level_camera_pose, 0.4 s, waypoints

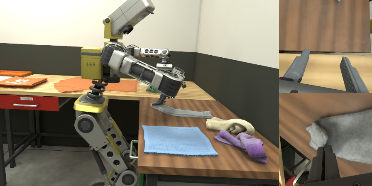R 145 332 1294, -31 82 48, 44 57 -69, 2. L 177 265 1564, -8 88 -46, -98 0 19, 55. Base. Camera 1184, 1 22 97, 100 -5 0
R536583573469582548544557431002 L544566641492588454402500519055 B500500500

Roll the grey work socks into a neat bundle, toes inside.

R539589570460567563536574443000
